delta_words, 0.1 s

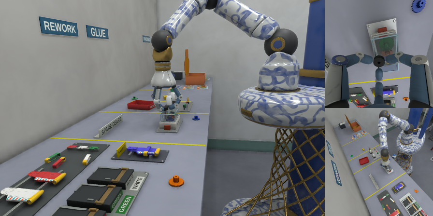R -3 217 824, -1 100 -1, 59 0 -80, 33, tips 0 -24 131, 22 13 132, -20 12 132. Base. Camera 282, -1 25 97, 100 4 0

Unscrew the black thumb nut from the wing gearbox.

R right 0 cw 27 tipright 1 open 2t500499501i499500500m499500501 B500500500
